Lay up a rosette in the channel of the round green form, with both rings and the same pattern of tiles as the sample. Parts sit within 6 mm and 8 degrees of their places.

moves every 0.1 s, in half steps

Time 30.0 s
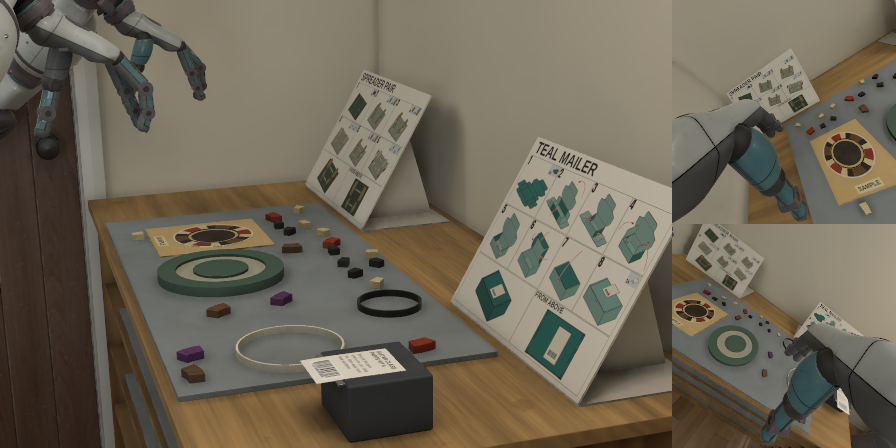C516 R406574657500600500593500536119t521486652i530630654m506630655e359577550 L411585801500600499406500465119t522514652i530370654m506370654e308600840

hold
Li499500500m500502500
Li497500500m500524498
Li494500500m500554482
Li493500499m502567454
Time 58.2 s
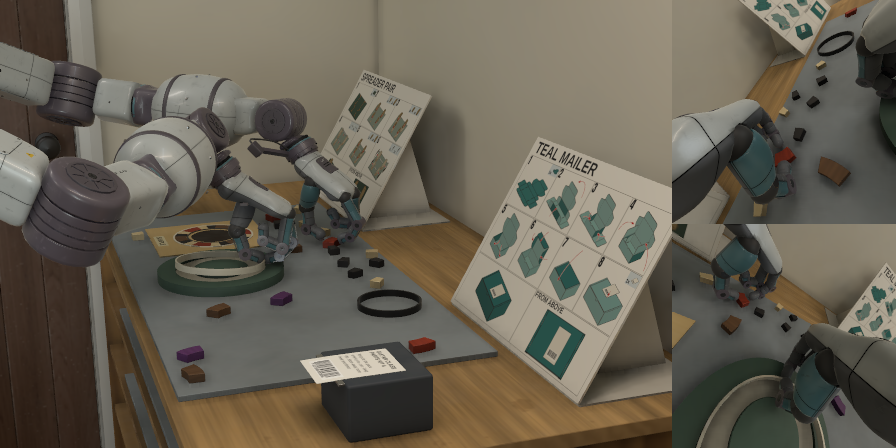C516 R463649717496600491600505503000t524547633i528564636m509555579e409595608 L493651757500600500412500547014t524466633i526418635m508446593e364585805

hold
R500492500
R500484500
R500474500501500498500
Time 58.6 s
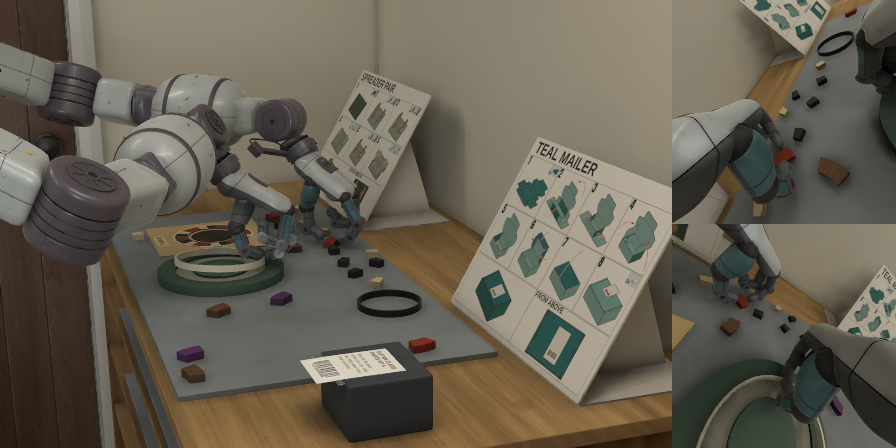C516 R463647717496600491600504503000t524547633i528564636m509555579e409594608 L493650757500600500412500547014t524466633i526418635m508446593e363585805

R502472499501500496500
R502472499501500496500
R502474501501500496500
R500482500
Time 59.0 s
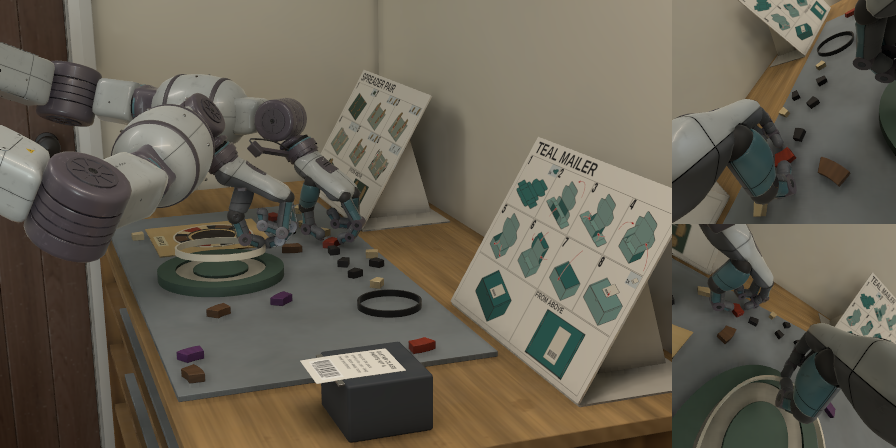C516 R463642717499600492600501503000t524547633i528564636m509555579e410593607 L493650757500600500412500547014t524466633i526418635m508446593e364585805

R500488500499500498500
hold
R501496502
hold
hold
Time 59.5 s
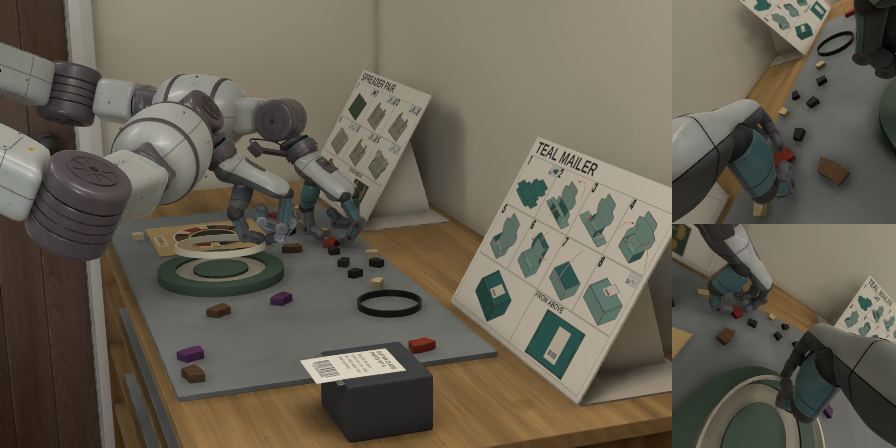C516 R463641717500600492600501503000t524547633i528564636m509555579e410592607 L493651757500600500412500547014t524466633i526418635m508446593e364585805

hold
R502512499499500498500
R502522499e498502501
R500526500499502498500
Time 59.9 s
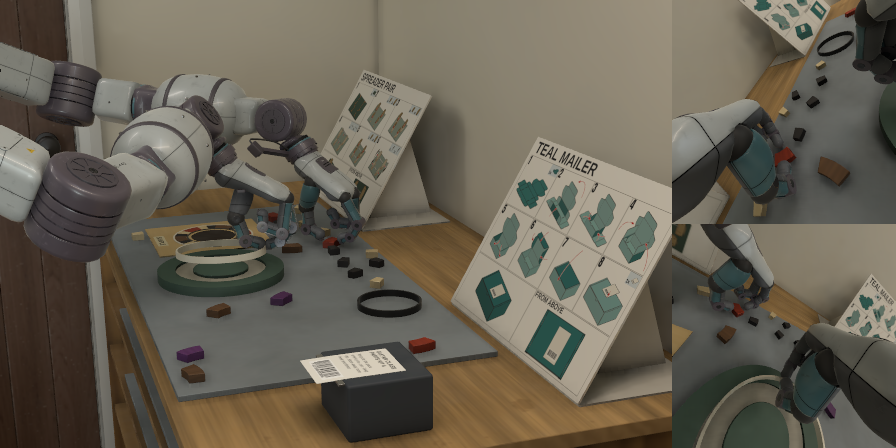C516 R464643717500600492600500502000t524547633i528564636m509555579e410593608 L493651757500600500412500547014t524466633i526418635m508446593e364585805

R502516499
R500510500
hold
hold
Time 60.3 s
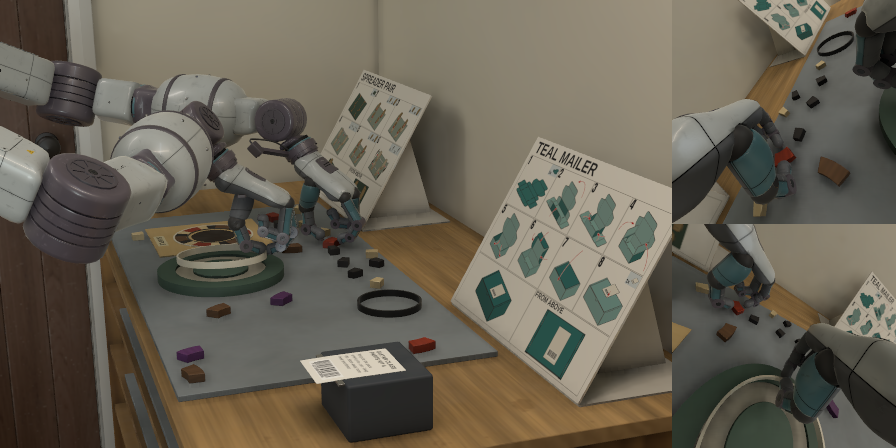C516 R464645717501600491600499502000t524547633i528564636m509555579e409593608 L493651757500600500412500547014t524466633i526418635m508446593e364585805

hold
R500502500
R498506501
R498508499
R498510499
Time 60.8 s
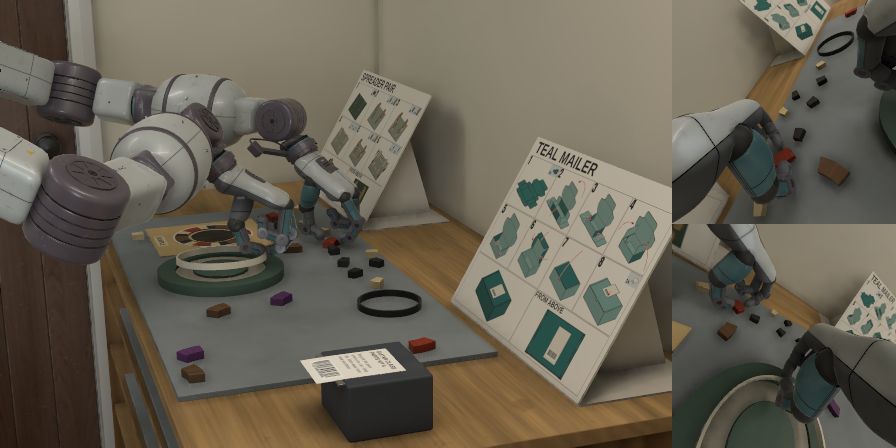C516 R464646717501600491600499502000t524547633i528564636m509555579e409594608 L493651757500600500412500547014t524466633i526418635m508446593e363585805

R498508499
R494506500
R494504502501498502500
R498506501501500504500
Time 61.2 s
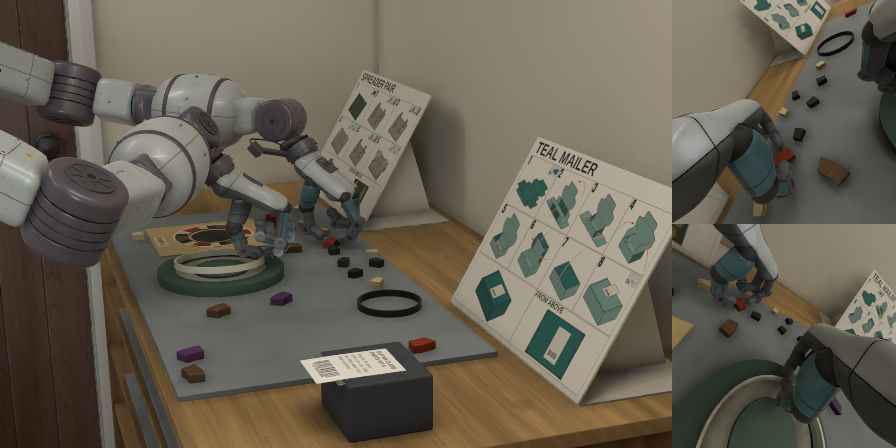C516 R463647716501600492600500502000t524547633i528564636m509555579e408595607 L493650757500600500412500547014t524466633i526418635m508446593e364585805

R502510499502500506500
R502510499500500506500
R502508499499500504500
Rt501505498i501494496m500501500
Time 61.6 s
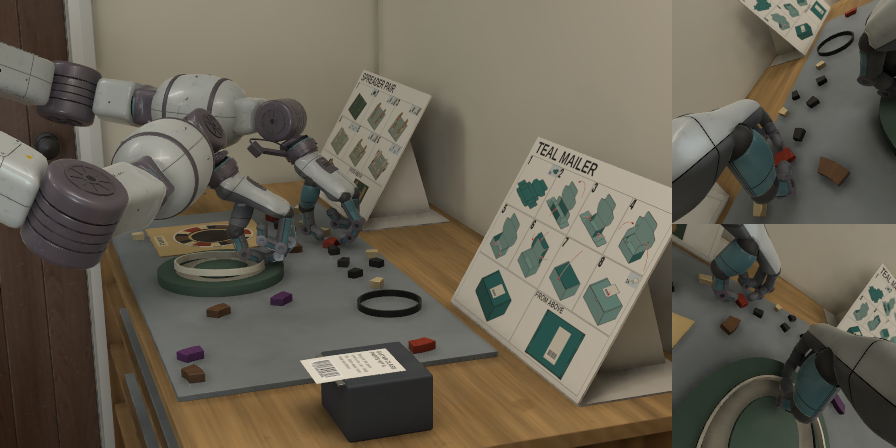C516 R463649716497600492600503502000t524547633i528564636m509555579e408595608 L493651757500600500412500547014t524466633i526418635m508446593e363585805

hold
hold
R500492500
R500484500
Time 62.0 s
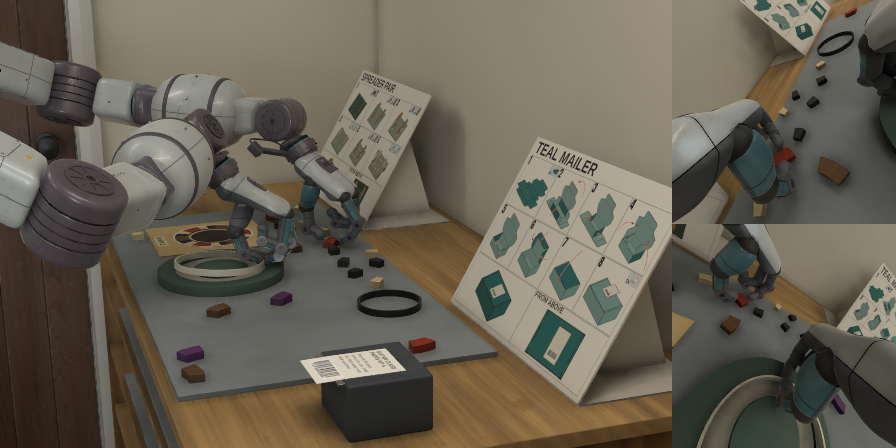C516 R463649716497600492600503502000t524546633i528564635m509556579e408595608 L493650757500600500412500547014t524466633i526418635m508446593e363585805

R502474501499500498500
R502470501501500496500
R502470501e509484495
R502474499501500496500
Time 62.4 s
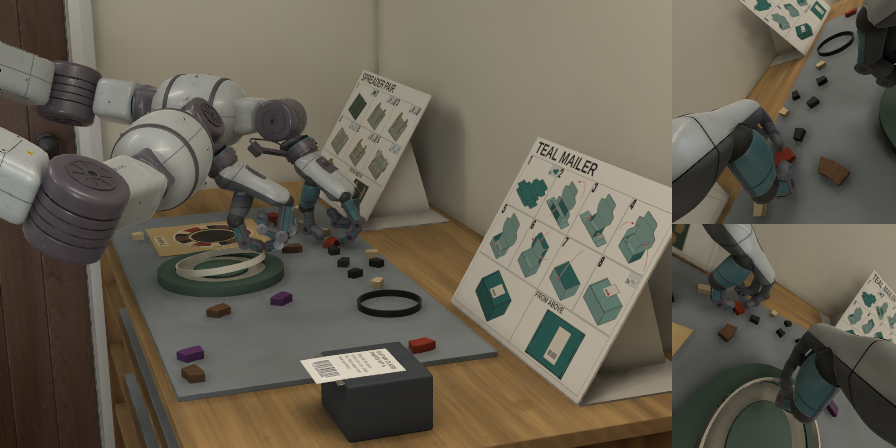C516 R463643717499600492600501502000t524546633i528564635m509556579e409593608 L493651757500600500412500547014t524466633i526418635m508446593e363585805

R502482499
R500488500
hold
hold
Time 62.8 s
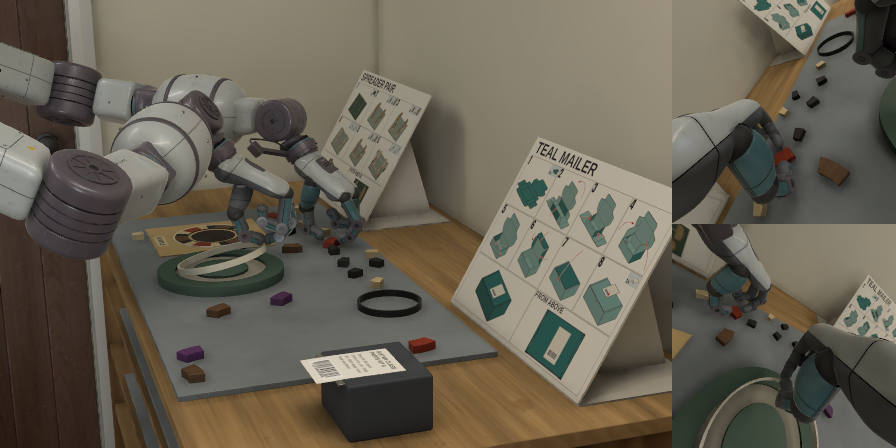C516 R464641717500600492600500502000t524546633i528564635m509556579e410592607 L493650757500600500412500547014t524466633i526418635m508446593e364585805

hold
R504508499508504512500
R506516498513506523500
R508520498513506525500
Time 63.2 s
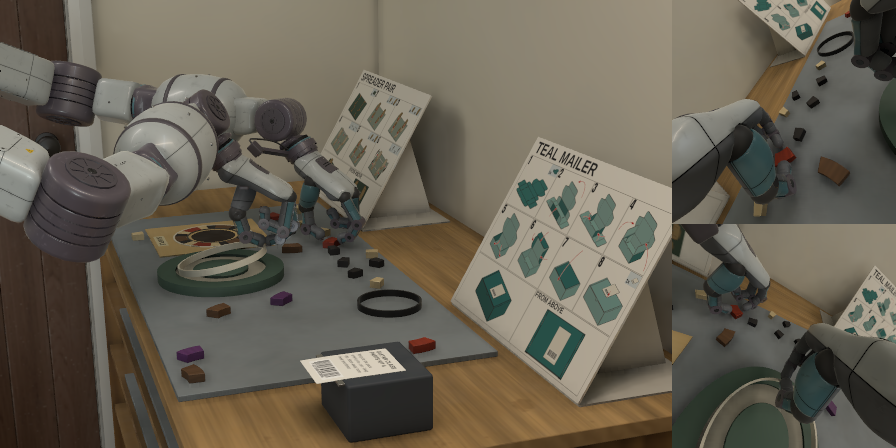C516 R464642717492600497600508500000t524546633i528564635m509556579e409593607 L493650757500600500412500547014t524466633i526418635m508446593e364585805

R504516499509504518500
R502512499
R500508500503502503500
hold
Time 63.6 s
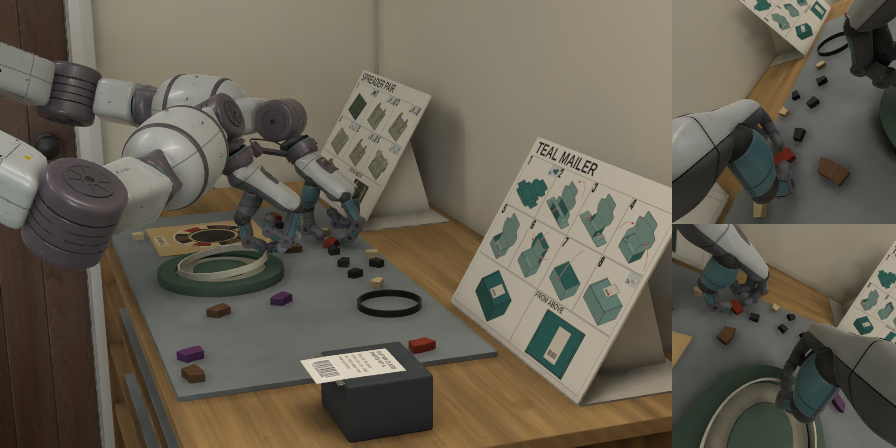C516 R464645717484599501599516498000t524546633i528564635m509556579e408595607 L493650757500600500412500547014t524466633i526418635m508446593e364585805

hold
hold
R501500498500500506500
R499500498499500511500
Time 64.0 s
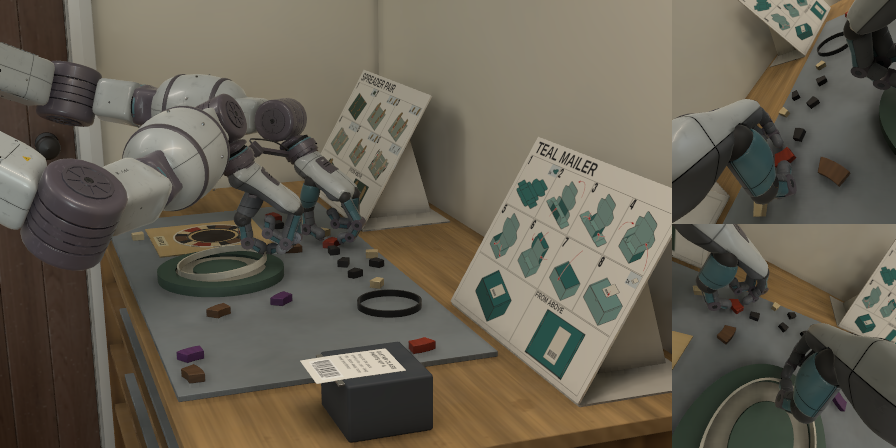C516 R464645716481598501598519498000t524546633i528564635m509556579e408595607 L493650757500600500412500547014t524466633i526418635m508446593e364585805

R500498500498500509500
Rt502506497i501495498
hold
hold
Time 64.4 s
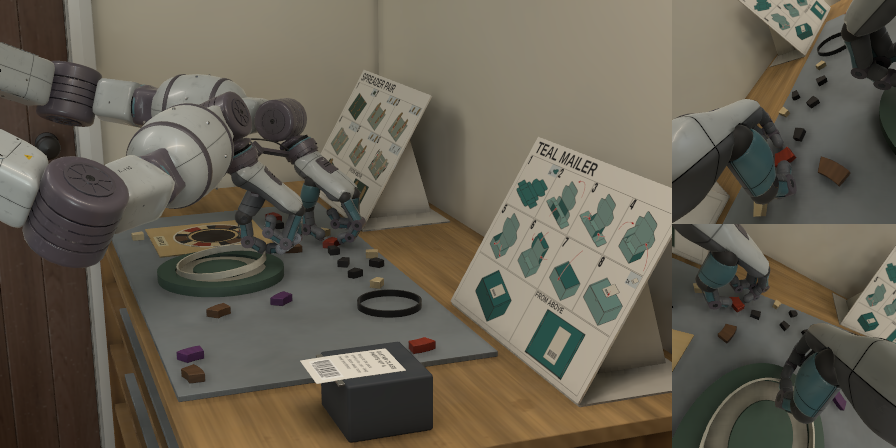C516 R463645717479598501598521498000t525546634i528563635m509556579e409595608 L493651757500600500412500547014t524466633i526418635m508446593e364585805

hold
R500502500499496496500
R498506501499488488500
R496508501501482481500e497498474
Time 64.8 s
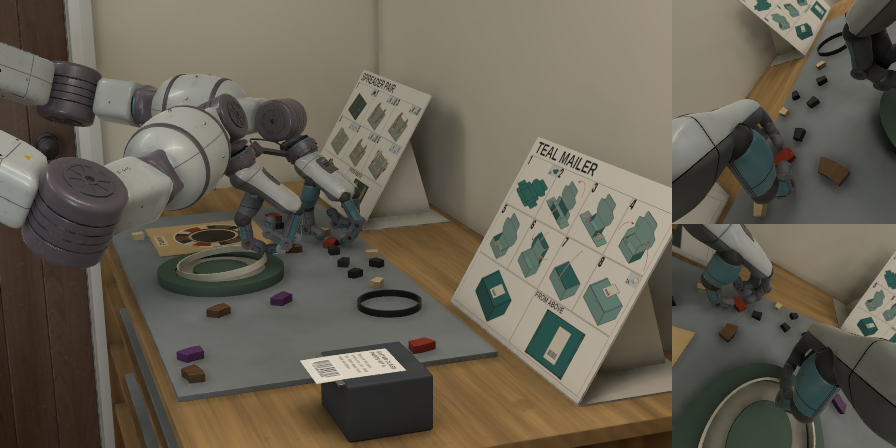C516 R464646717484599499599516503000t525546634i528563635m509556579e408595607 L493651757500600500412500547014t524466633i526418635m508446593e364585805

R494508500501480481500
R496504499502482483500
R495506497503486487500
R496506499502490491500
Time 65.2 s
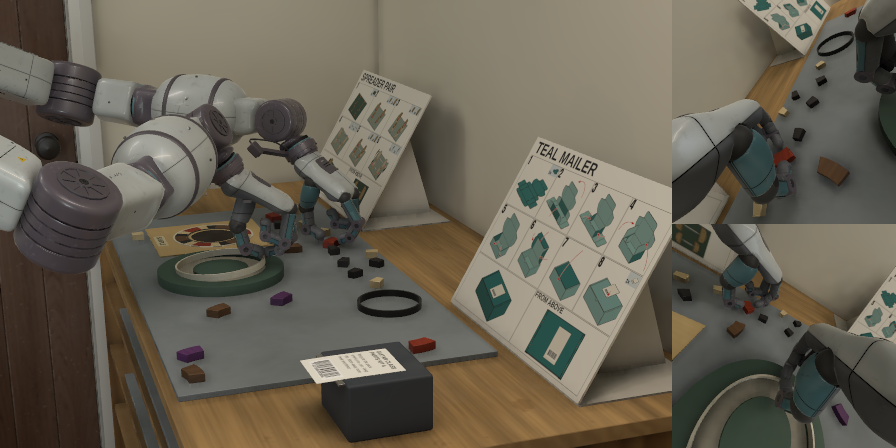C516 R463647716495600499599505514000t525546634i528564635m509556579e408595602 L493651757500600500412500547014t524466633i526418635m508446593e363585805

R498508501500494494500
R500508500501496496500
R500510500501496498500
R502506499
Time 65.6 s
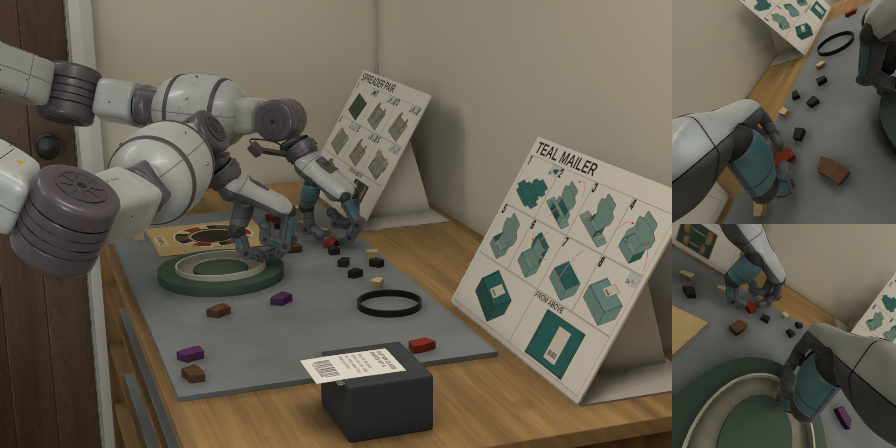C516 R463648717497600499598503517000t525546634i528564635m509556579e407596600 L493651757500600500412500547014t524466633i526418635m508446593e363585805

R500506500
R500504500
hold
hold
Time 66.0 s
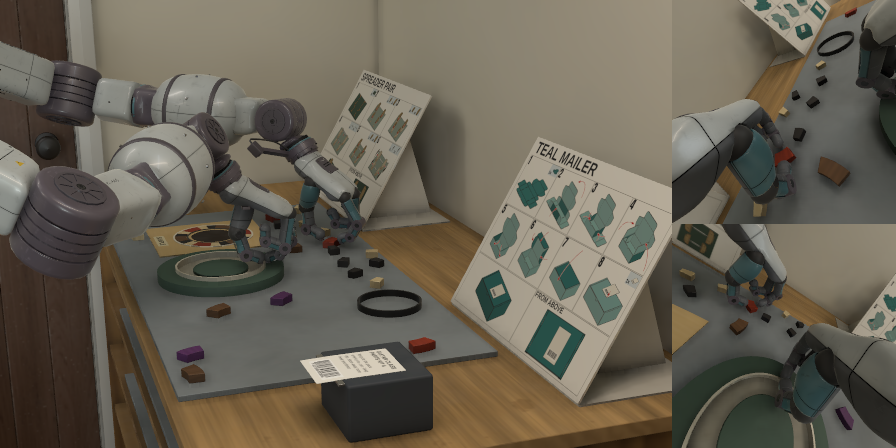C516 R463649717497600499598503517000t525546634i528564635m509556579e407596600 L493650757500600500412500547014t524466633i526418635m508446593e363585805

hold
Rt500504499i500498499
Rt500499500i500499500
Ri500501500
Ri500501500
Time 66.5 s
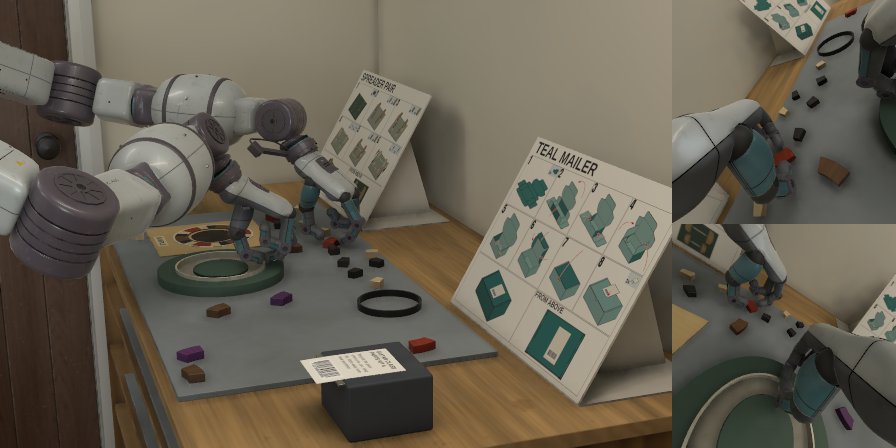C516 R463649716497600499598503517000t525545634i528564636m509556579e407596600 L493650757500600500412500547014t524466633i526418635m508446593e363585805

Rt500497500i499507500m500499506
Rt500494500i499510500m500498509
Rt500493500i499510500m500498509
Rt499496499m500500507
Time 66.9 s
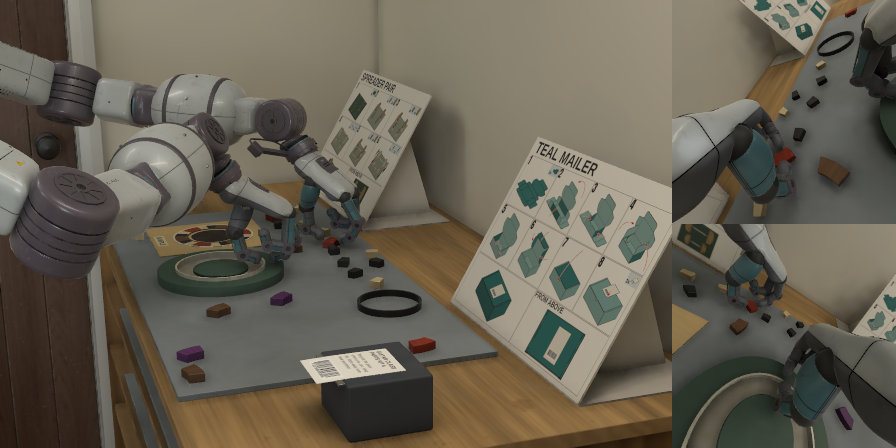C516 R463649716497600499598503518004t525539634i527574636m509554588e407596600 L493650757500600500412500547014t524466633i526418635m508446593e363585805

Rt499499499m500501505
Rt500502500m500501504
R500492500t500502500
R500476500
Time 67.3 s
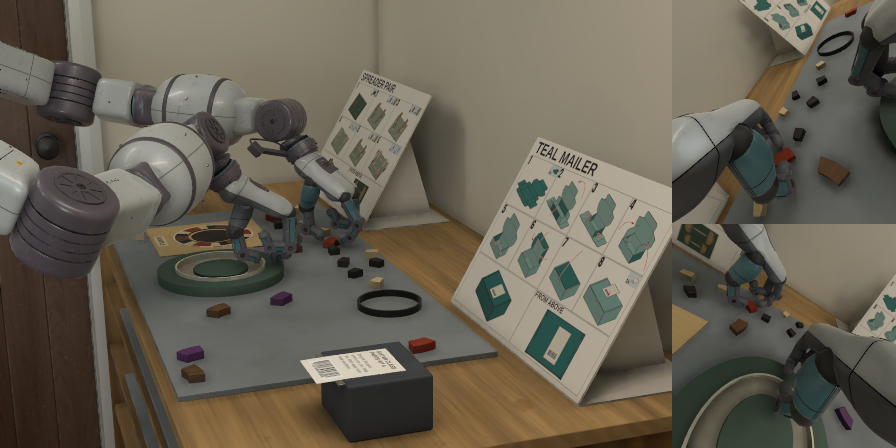C516 R463648716497600499598503517004t524540633i527576636m509555593e407596600 L493651757500600500412500547014t524466633i526418635m508446593e363585805

R509462495499496498500
R522456488499488498500
R548464472500476500500e515462463
R581478455502460499500e514456446
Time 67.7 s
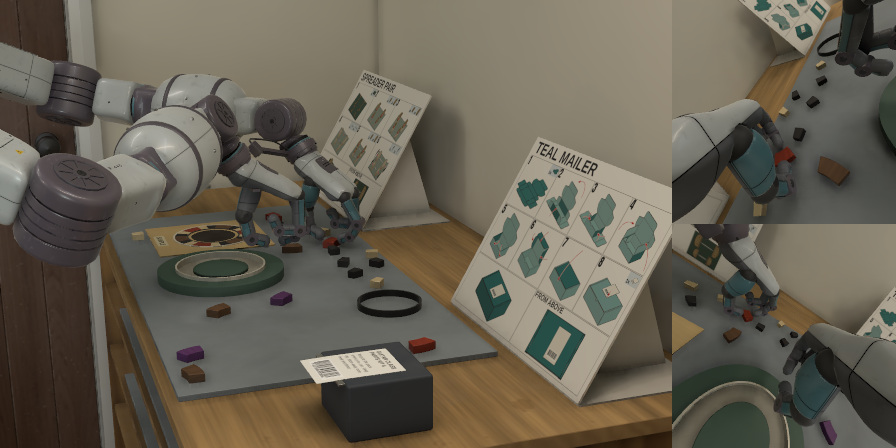C516 R470640713498600499596502529004t524540633i527576636m509555593e409591597 L493650758500600500412500547014t524466633i526418635m508446593e363585805

R606494440502450499500e511454441
R613500436502446499500
R611498436501446498500
R609498437501446498500
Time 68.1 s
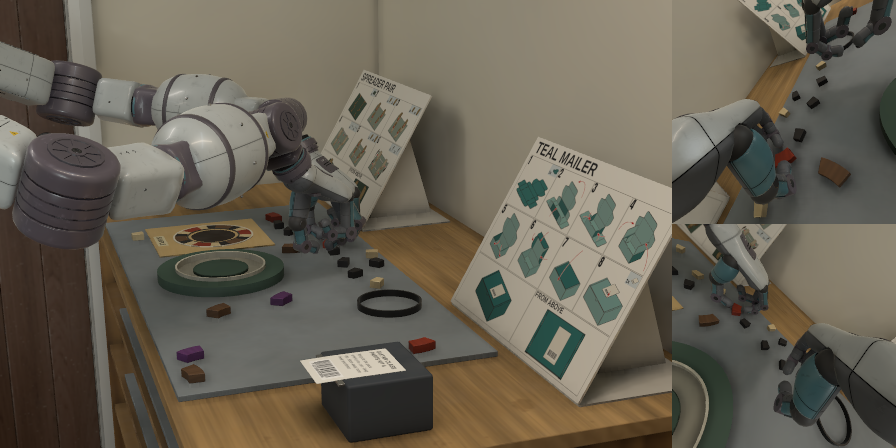C516 R491640701499600498579502561004t524541633i527576636m509555593e411583588 L493650757500600500412500547014t524466633i526418635m508446593e364585805

R604502440504448499500e514462498
R599508446504454499500e517468518
R593516447501456498500
R583526454501460498500
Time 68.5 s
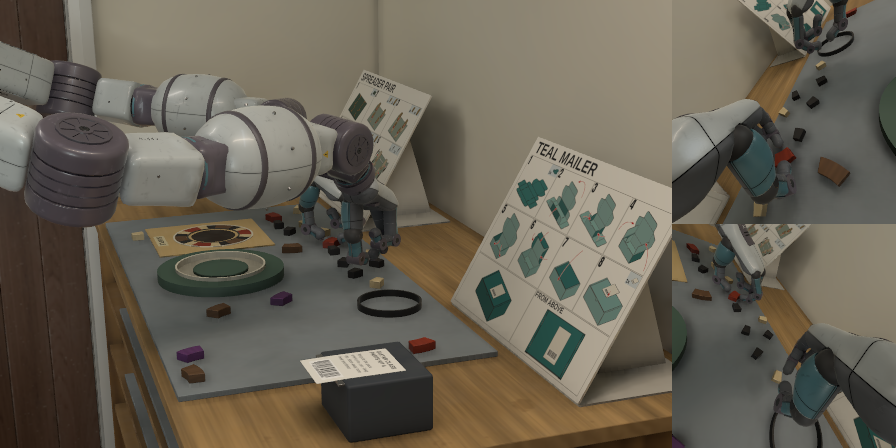C516 R510643690500600499555501584004t524541633i527576636m509555593e414577591 L493651757500600500412500547014t524466633i526418635m508446593e363585805

R574524459501466498500
R553520473499474498500
R533516483499484498500
R514510492499492498500
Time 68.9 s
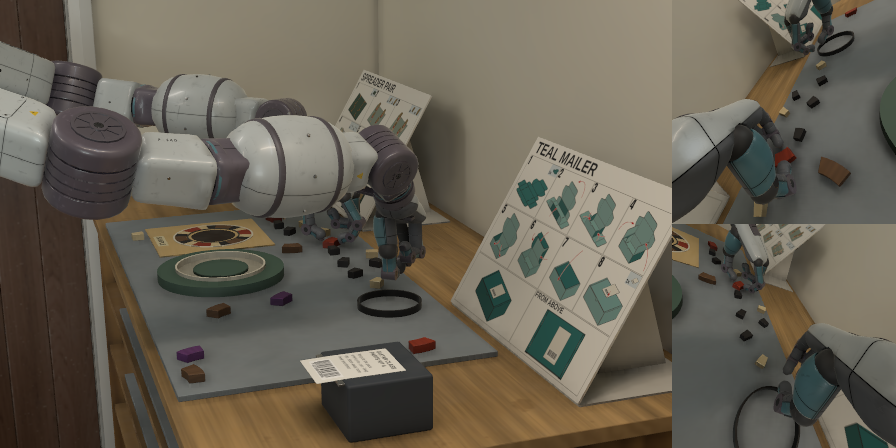C516 R520646685500600501541499591004t524541633i527576636m509555593e416577603 L493651758500600500412500547014t524466633i526418635m508446593e364585805

hold
hold
R499512496498500501500
R500524492
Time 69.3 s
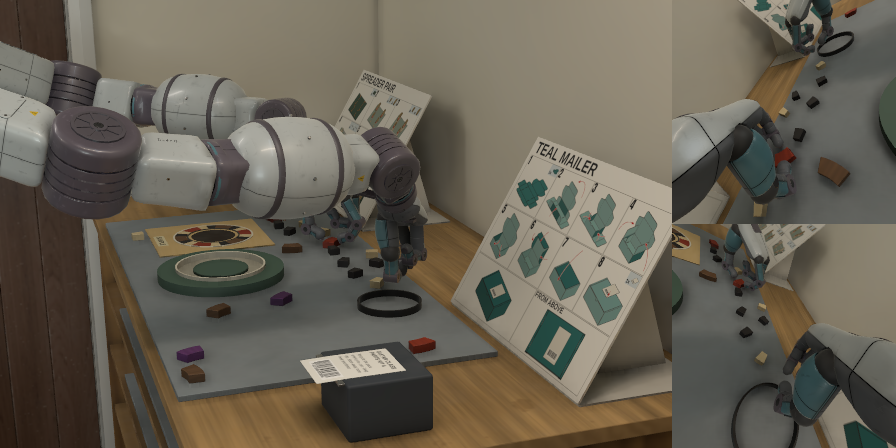C516 R520648684500600500540500592004t524541633i527576636m509555593e416577604 L493650757500600500412500547014t524466633i526418635m508446593e364585805

R500530492
R500524494
R501516496
R499512498
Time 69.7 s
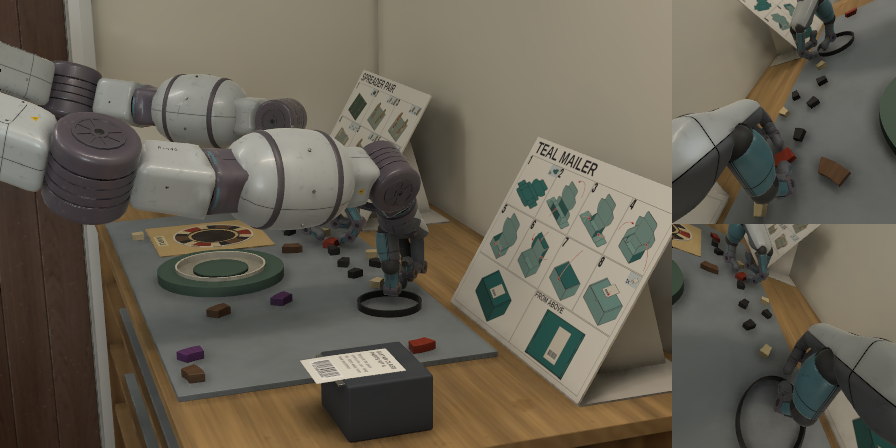C516 R520652683500600500540500592004t524541633i527576636m509555593e415579605 L493650757500600500412500547014t524466633i526418635m508446593e363585805

R499506498
hold
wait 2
R502504499t500501500i500498500
R502506501t500505500i500495500
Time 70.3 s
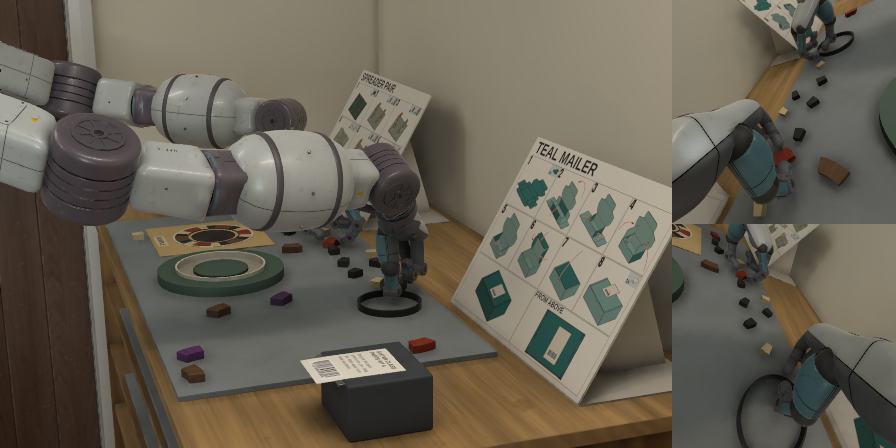C516 R520653683500600500540500592004t524541633i527575636m509555593e415580606 L493650757500600500412500547014t524466633i526418635m508446593e363585805

Ri500495500
R501500502i501495500
Rt500503500i501495500
Rt500503500i501495500
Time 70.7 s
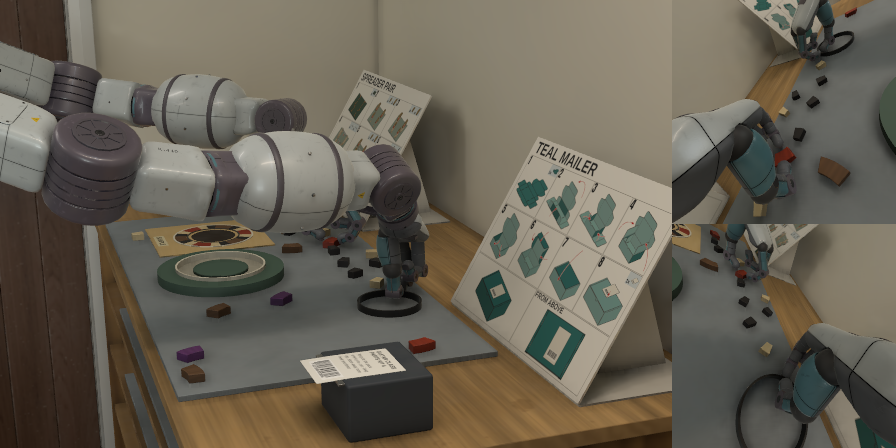C516 R520653683500600500540500592000t524545633i528569636m509555593e415580606 L493650757500600500412500547014t524466633i526418635m508446593e363585805

Rt500504500i500496500
Rt500504500
Rt500500499i500498499
R500498500t501502498i501496497m500500498
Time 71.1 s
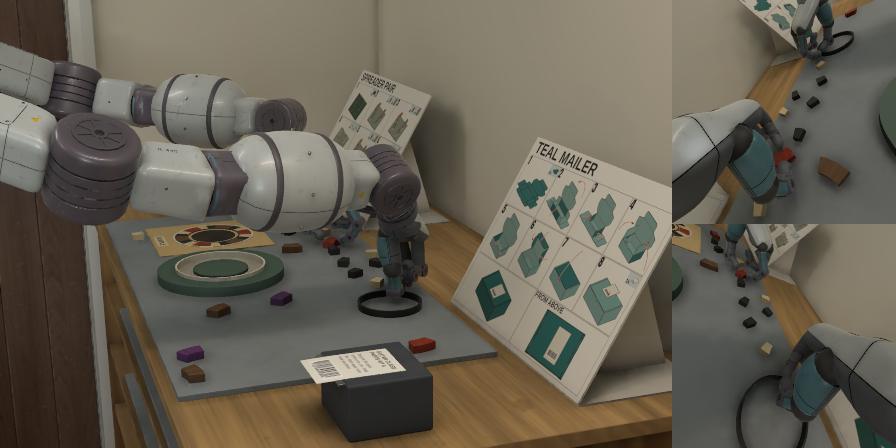C516 R520653683500600500540500592000t524548634i527566636m509555593e415580606 L493650757500600500412500547014t524466633i526418635m508446593e363585805

R500484500t501504497i501494496m500499496
R498466501501502502500i501495497
R486450508500508500500m500500496e503478458
R465448518500516500500m500500496
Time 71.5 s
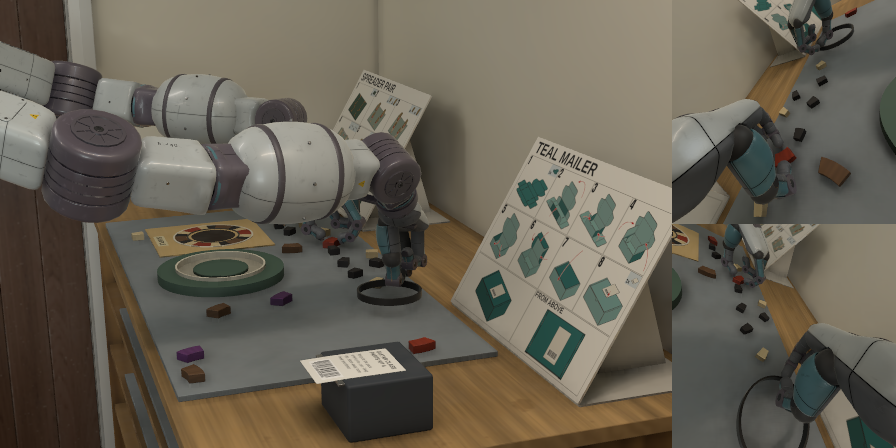C516 R520648684500600500542500591000t524547633i528566635m509554589e416578603 L493650758500600500412500547014t524466633i526418635m508446593e364585805

R436454532500528500500m500500496e488498418
R418458541502536501500m500500496e475526424
R404464549502542501500e464556444
R395470556502548499500m500500496e453588473
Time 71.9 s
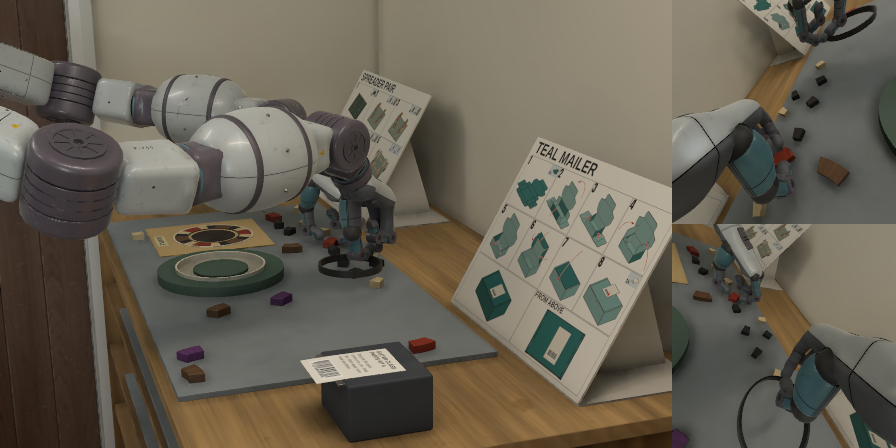C516 R505639691500600500562500579000t524547633i528566635m509554584e411582588 L493651757500600500412500547014t524466633i526418635m508446593e363585805

R386480560502554499500e451596497
R378492563502556499500m500500496e458584512
R375498566502558499500e468566527
R374508568499558498500m500501498e473562547
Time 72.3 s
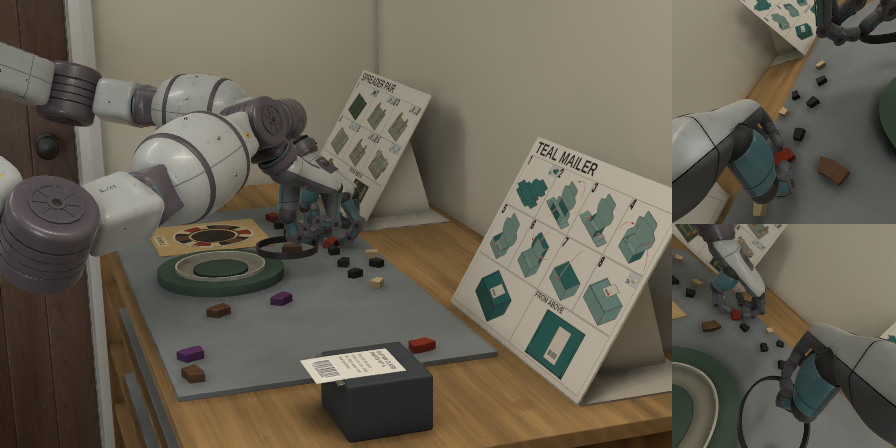C516 R481636703502600502587498550000t524547633i528566635m509554579e403598589 L493650757500600500412500547014t524466633i526418635m508446593e363585805

R375522566499556498500e474562563
R394530558498550501500e477556567
R417528546498540501500
R444524530496526501500
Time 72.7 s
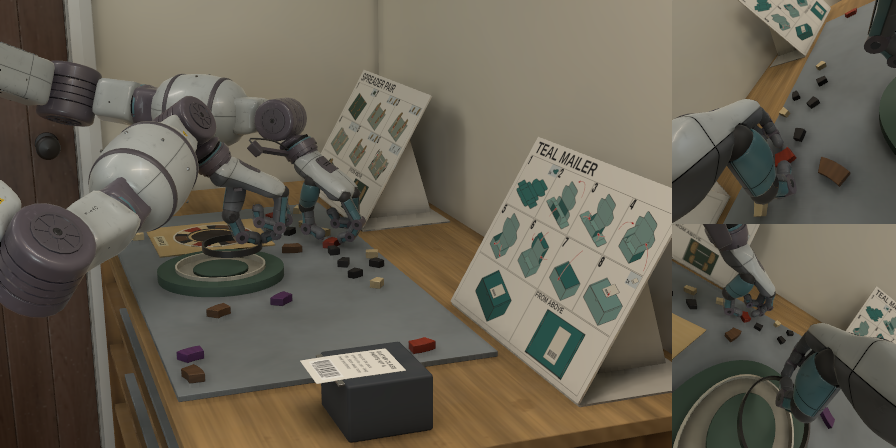C516 R460640714504600502598496518000t524547633i528566635m509555579e398609600 L493650758500600500412500547014t524466633i526418635m508446593e364585805

R465520518498516501500
R484510509
hold
hold
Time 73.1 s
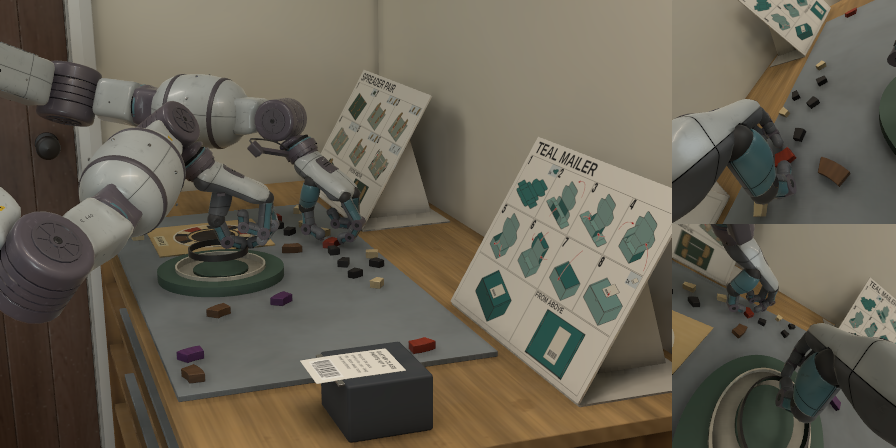C516 R456642716504600501599496510000t524547633i528566635m509555579e396612604 L493650757500600500412500547014t524466633i526418635m508446593e364585805

hold
R501500502498500501500
R500502500
R498510501500502494500
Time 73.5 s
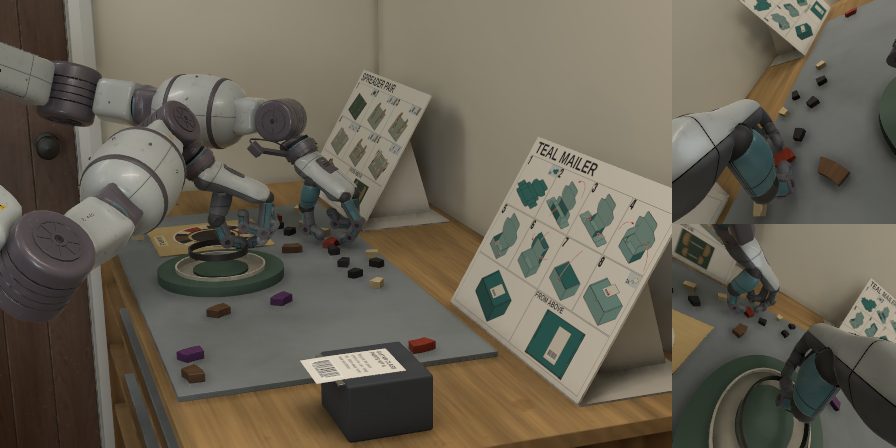C516 R456642717504600500599496511000t524547633i528566635m509555579e396612604 L493650757500600500412500547014t524466633i526418635m508446593e363585805

R498520499503506487500
R496520499503506487500
R498514499
R500506500501500498500
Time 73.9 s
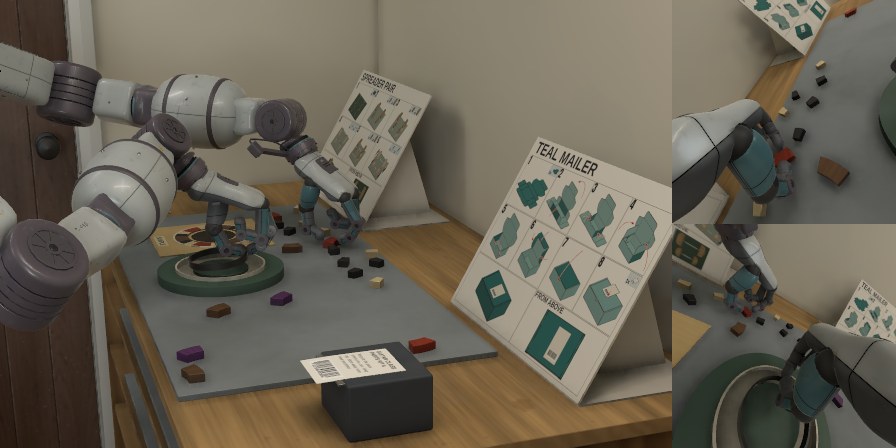C516 R455645716511599501599489507000t524547633i528566635m509555579e394615603 L493650757500600500412500547014t524466633i526418635m508446593e364585805

hold
hold
hold
hold
R499502498
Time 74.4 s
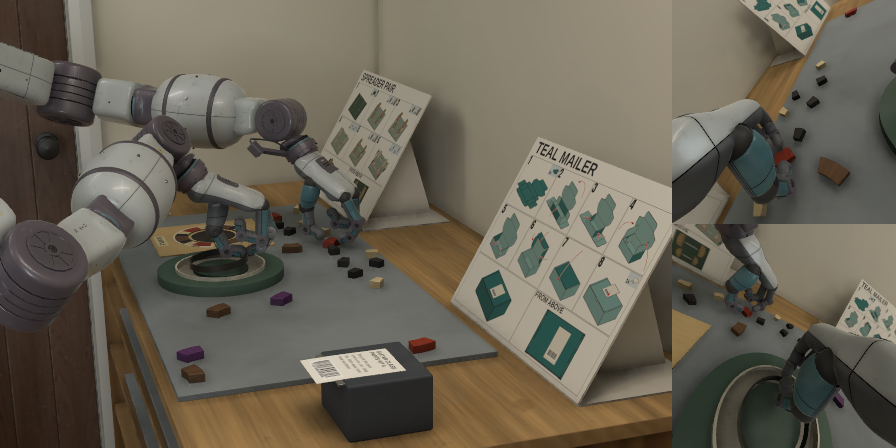C516 R455646716511599502599489508000t524547633i528566635m509555579e394615603 L493650757500600500412500547014t524466633i526418635m508446593e363585805

R499504498502500499500
R499508498
R502508499
R502508501
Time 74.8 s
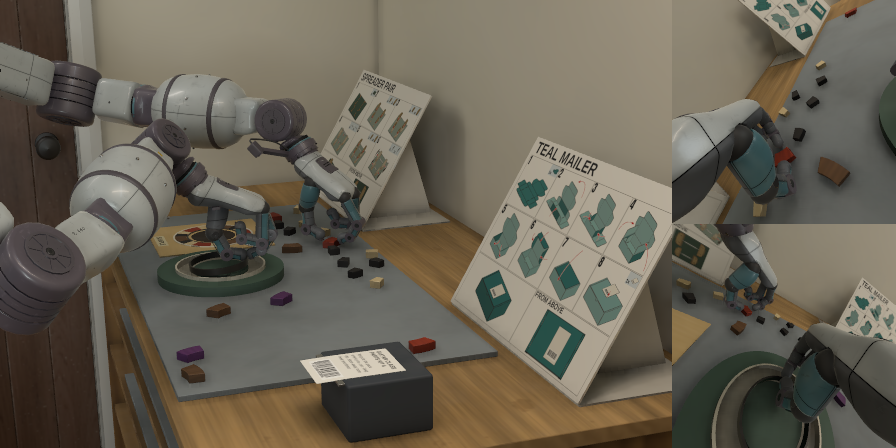C516 R456647716511599502599489507000t524547633i528566635m509555579e393616602 L493650757500600500412500547014t524466633i526418635m508446593e363585805

R504504501
R504506501
R504506501499500504500
R502510501498500509500e505494505
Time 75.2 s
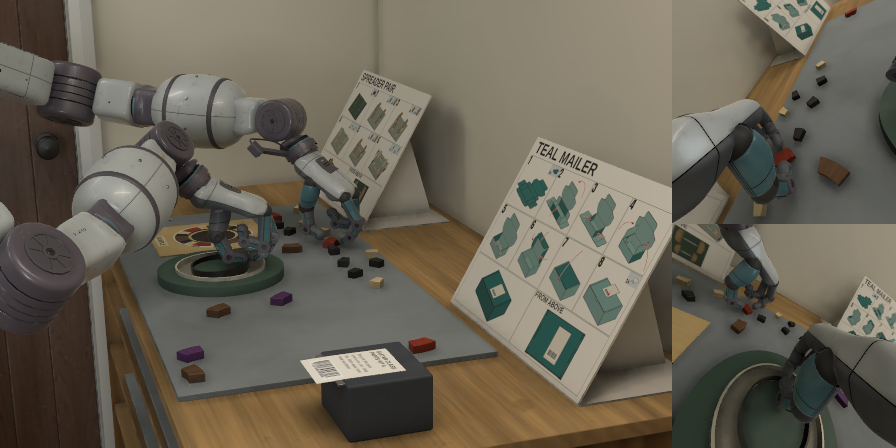C516 R456649716509600502599491507000t524547633i528566635m509555579e393616603 L493650757500600500412500547014t524466633i526418635m508446593e364585805

R502508499498500509500e507492504
R502506499500500506500
hold
hold
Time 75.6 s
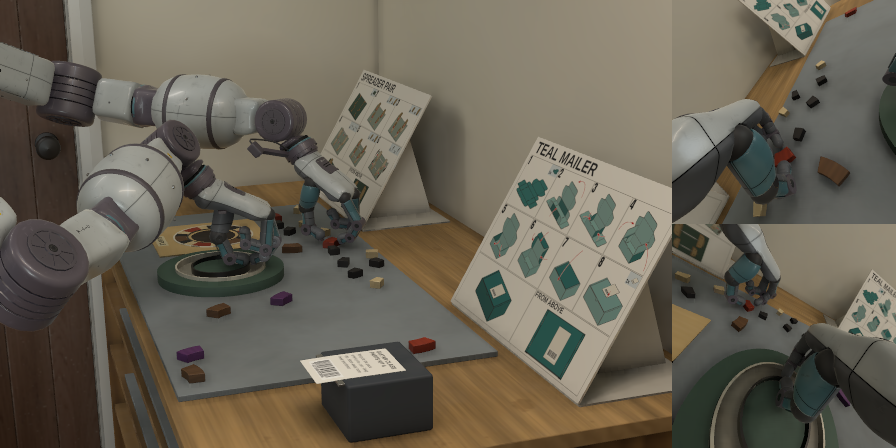C516 R456650716506600502600494507000t524547633i528566635m509555579e394615603 L493651757500600500412500547014t524466633i526418635m508446593e363585805

Rt500505498m500501500
R500500500t500502499i500498499 Lt500497500i501503500
Rt500499500i500501500m500499500 L502502499t500496500i501505500
Rm500499500 Lt500496500
R500498500t500499500i500501500 Lt500497500i500505500
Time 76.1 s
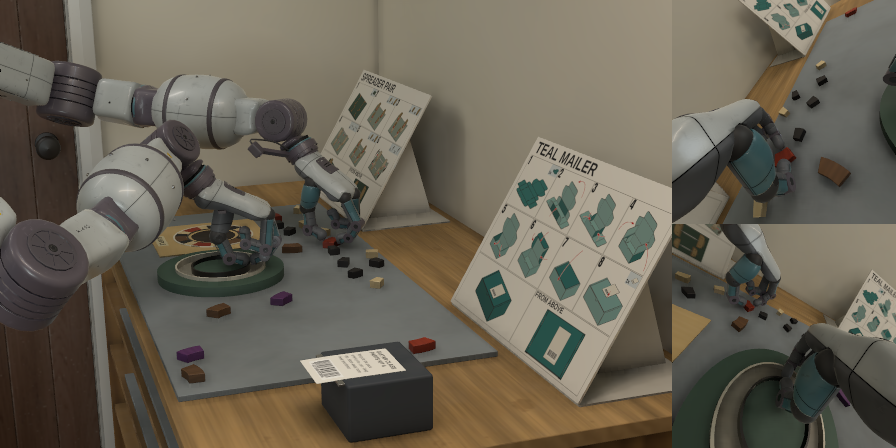C516 R456650716506600502600494507000t524547633i528566635m509555579e394615603 L493651757500600500412500547008t524463633i527422635m508446593e364585805

R500482500t500498500i499504500m500500503 Li500504500
R502466499t500495500i499506500m500499506 Li500504501
R515452496500492500500t500493500i499508500m500499508 Lt500502500i500501500
R534456487498482501500t500495500m500499509 Lt500500499i500502499m500500498
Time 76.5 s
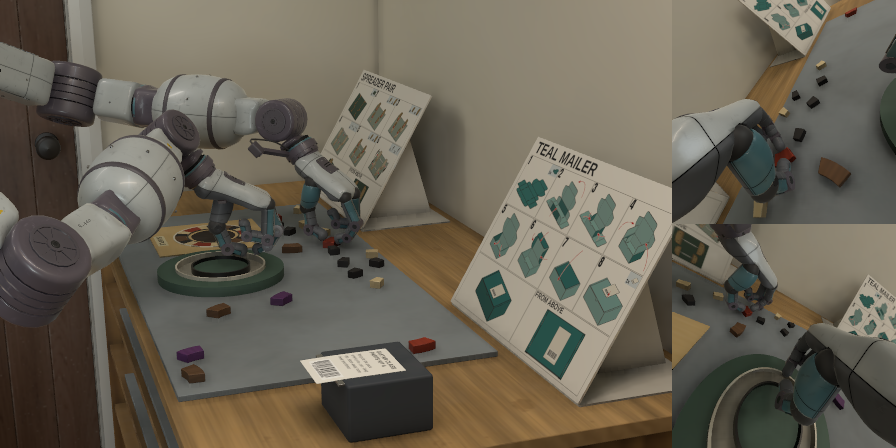C516 R457644716506600502599494509000t524542633i527572635m509554584e395613603 L493651757500600500412500547006t524462634i526425636m508446593e364585805

R567470473499466502500t500498500m500500508e530454457 Lt500498498i500502498m500501496
R596490463499452504500e530446444 L502498499t500496498i501504498
R614498456499444504500i500501500e530440444 L502482499i501504499m500500496
R615500458501442504500e530442457 L499464498t500496499m500500496
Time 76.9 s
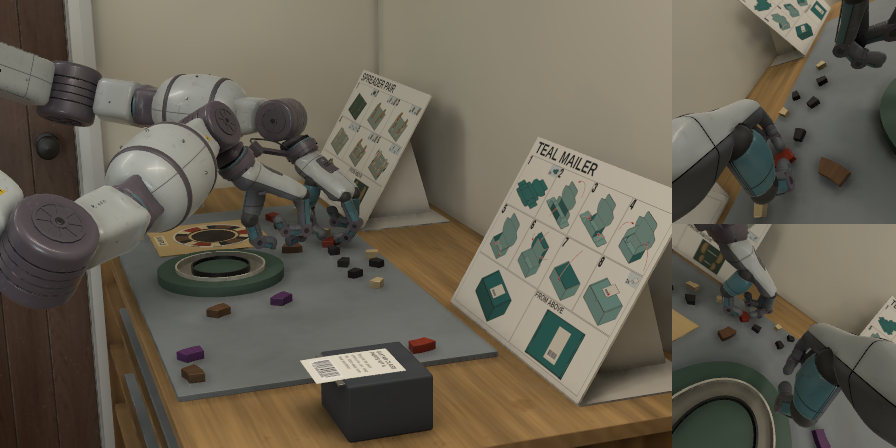C516 R474641710503600501593497538004t524540633i527575635m509554592e401603594 L493650757500600500412500547006t524463633i527426635m508447589e364585805

R615496458501442502500m500501501 L483450492501502502500m500500496
R613500459501442502500 L462452481501504502500m500500496
R613502459501442502500 L434456464501508504500
R610506461500444500500e539434529 L408464451502512506500m500500497
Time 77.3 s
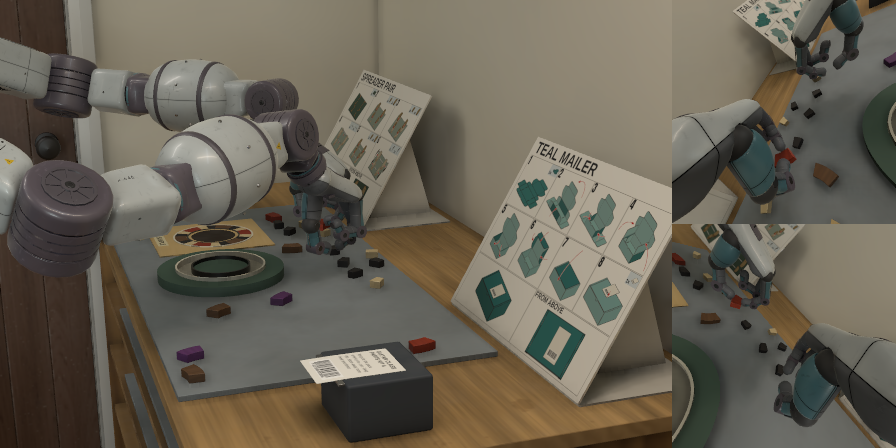C516 R496641702500600500570500571004t524540633i527576635m509555593e408591593 L487640754499600501413499549006t524462633i527426636m508446584e360582810

R595514468500452500500e532450547 L390480439502516508500m500499497
R581520471500462500500 L384492439502516508500
R553524481500472500500 L383500437502516508500e457490533
R534518487499482498500 L383504437502516508500
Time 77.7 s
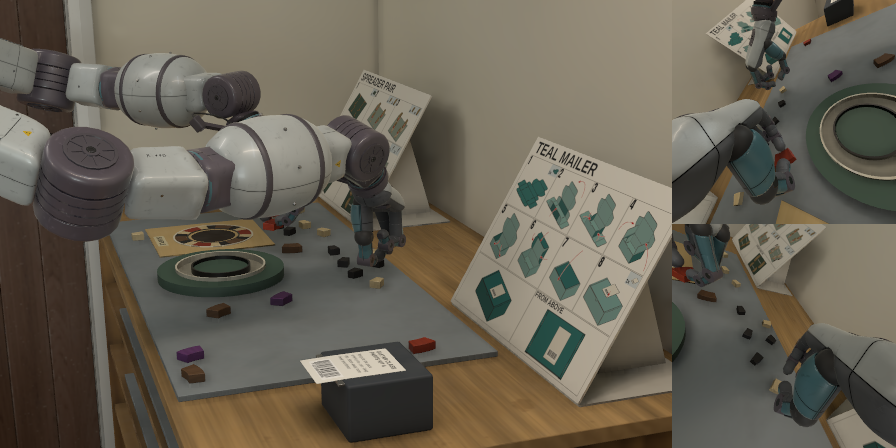C516 R512645696499600500547500588004t524540633i527576635m509555593e413584604 L464637742496600504418494558006t524462633i527426636m508445581e350580818

R515506494 L384502434504516507500
L384506434504516507500
R500500500 L398514445502514508500
L417524456502510506500
